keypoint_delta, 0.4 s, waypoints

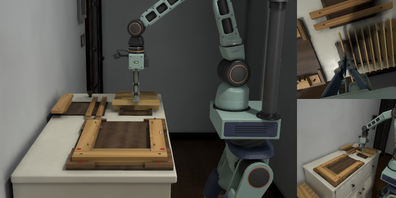R -48 420 1656, -1 100 0, -2 0 100, 4. Base. Camera 480, 0 25 97, 100 -1 0

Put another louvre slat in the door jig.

R489471444502496477502500467 B500500500
